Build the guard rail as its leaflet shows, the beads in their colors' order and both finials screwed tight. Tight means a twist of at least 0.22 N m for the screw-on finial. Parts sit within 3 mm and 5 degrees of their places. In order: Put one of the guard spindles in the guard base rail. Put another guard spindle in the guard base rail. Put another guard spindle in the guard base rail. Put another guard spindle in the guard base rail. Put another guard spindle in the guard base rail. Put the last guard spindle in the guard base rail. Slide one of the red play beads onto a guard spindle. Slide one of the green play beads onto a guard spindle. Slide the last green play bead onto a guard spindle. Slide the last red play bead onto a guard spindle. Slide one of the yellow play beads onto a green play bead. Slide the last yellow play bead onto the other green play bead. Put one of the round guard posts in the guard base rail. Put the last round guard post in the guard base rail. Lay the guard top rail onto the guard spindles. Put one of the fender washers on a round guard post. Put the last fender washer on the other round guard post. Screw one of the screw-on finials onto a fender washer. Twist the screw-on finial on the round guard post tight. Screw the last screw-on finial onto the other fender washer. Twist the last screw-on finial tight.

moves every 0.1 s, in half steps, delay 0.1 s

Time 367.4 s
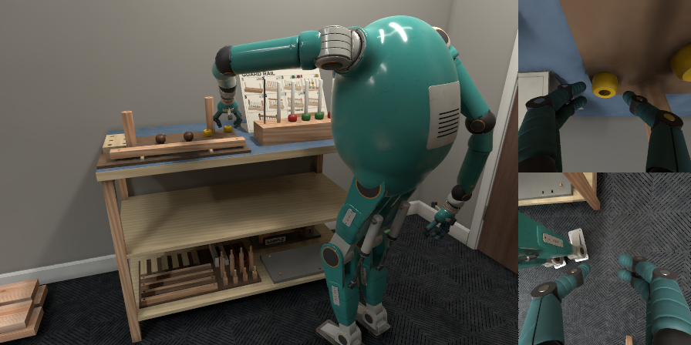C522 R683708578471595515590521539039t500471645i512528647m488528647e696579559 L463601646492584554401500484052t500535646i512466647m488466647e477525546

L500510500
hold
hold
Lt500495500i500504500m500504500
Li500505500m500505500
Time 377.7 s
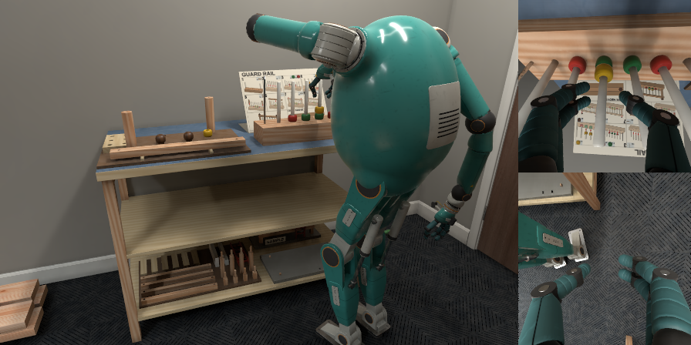C522 R683708578471595515590521539039t500471645i512528647m488528647e696579559 L566563630492586550402502480041t500530646i512471647m488472647e500504579

hold
L500500500
hold
hold
L499484498500496500500t500501500i500499500m500498500
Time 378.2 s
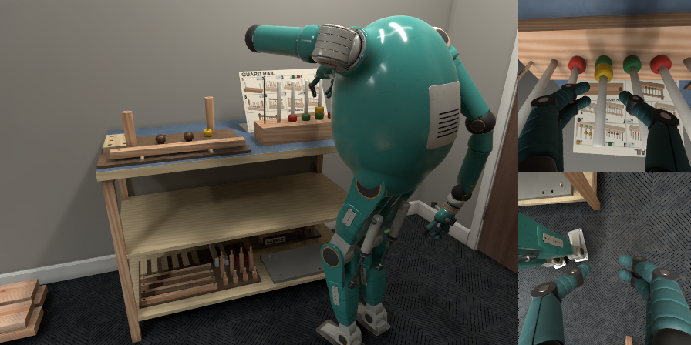C522 R683708578471595515590521539039t500471645i512528647m488528647e696579559 L566563630491586551402502480041t500530646i512471647m488472647e499507580

L501464496500494500500t500506500i500495500m500494500
L505438488501492502500m500494500
L509418477500490500500
L512398466500490500500
L510390458500488500500
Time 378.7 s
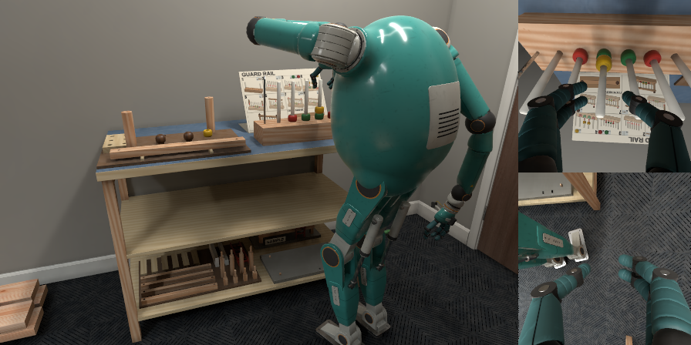C522 R683708578471595515590521539039t500471645i512528647m488528647e696579559 L567545626488586550404502473052t500535646i512467647m488466647e502495580

L495398458501484502500
L473412461501480502500e497422464
L436440467499478502500e467434436
L400462474501478502500e440470420
L380486482500482500500e426506414
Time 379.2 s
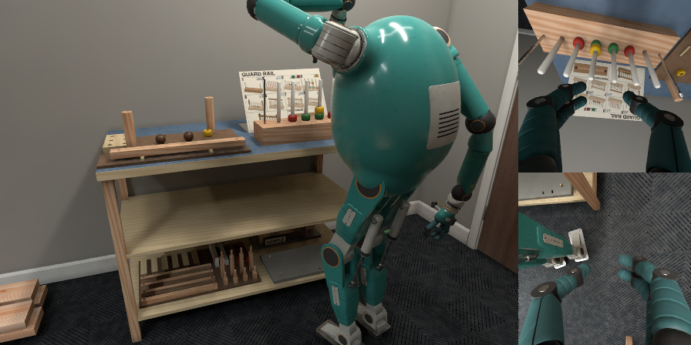C522 R683708578471594516590521539039t500471645i512528647m488528647e696579559 L558525616479585548409501458052t500535646i512466647m488466647e496479567

L373500488500484500500
L374508491501486502500
L375514495499488502500
L375520495499490502500
L373524498501490502500
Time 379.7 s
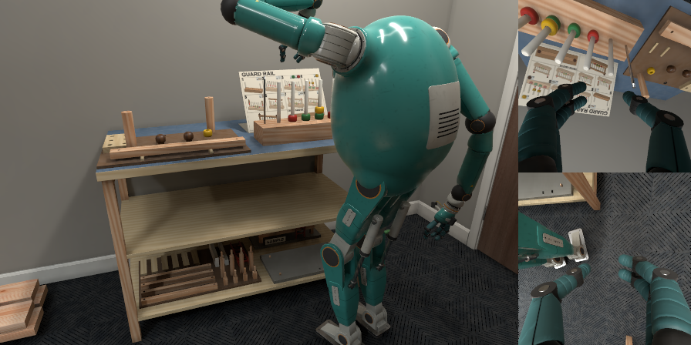C522 R683708578471595515590521539039t500471645i512528647m488528647e696579559 L524526614472585545416501446052t500535646i512466647m488466647e479487542

L376526499501490502500
L378528501500490500500
L376532501500490500500
L376536501501488502500
L379540504502488501500
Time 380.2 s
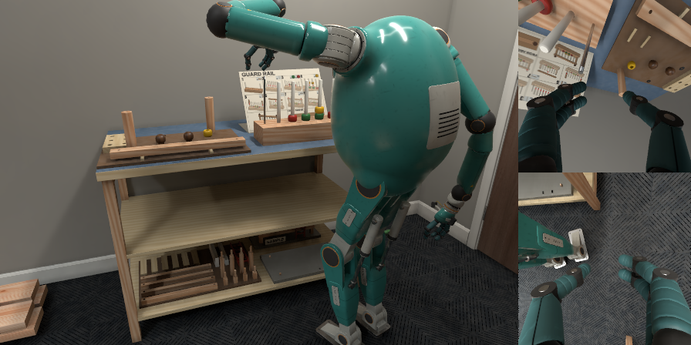C522 R683708578471595515590521539039t500471645i512528647m488528647e696579559 L490534614468585542421500439052t500535646i512466647m488466647e473496523

L382544506502488501500
L387550509501486502500
L390556514501486502500
L398568520501484502500
L409582524501482502500
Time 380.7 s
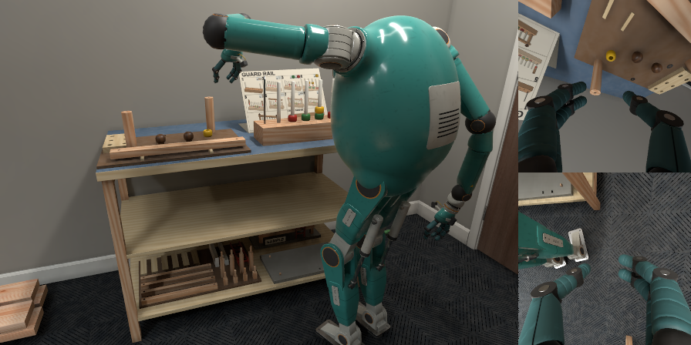C522 R683708578471595515590521539039t500471645i512528647m488528647e696579559 L458548616462585538429500429052t500535646i512466647m488466647e472504521

L434596534502480501500
L457608540502480501500
L477616545502484501500
L489616544501488502500
L495602536501490502500e515552552
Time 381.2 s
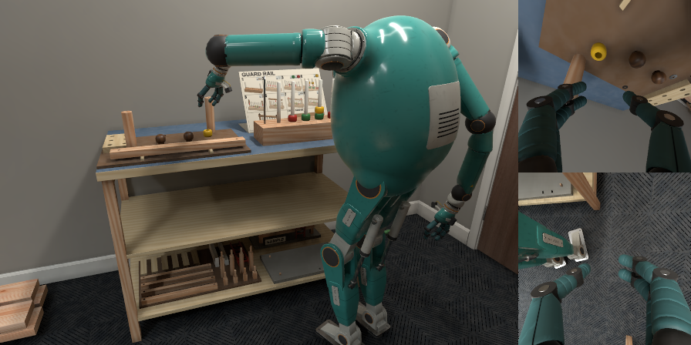C522 R683708578471595515590521539039t500471645i512528647m488528647e696579559 L443575625456584532441500419052t500535646i512466647m488466647e473520535

L498582525502490501500e514540540
L502556514502492501500
L503534505
L501512504
L501506502
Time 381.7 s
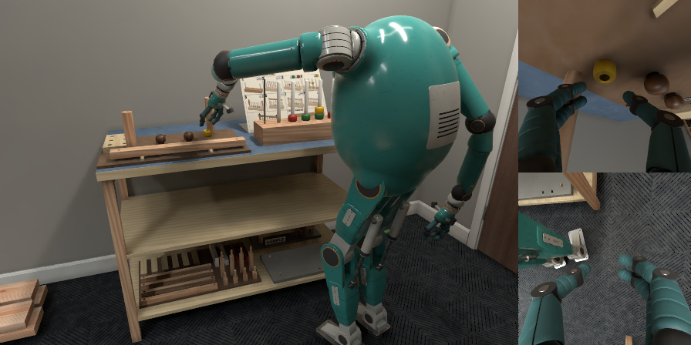C522 R683708578471595515590521539039t500471645i512528647m488528647e696579559 L442592630453584529447500415052t500535646i512466647m488466647e475527540

hold
hold
hold
L502514499
L501528498
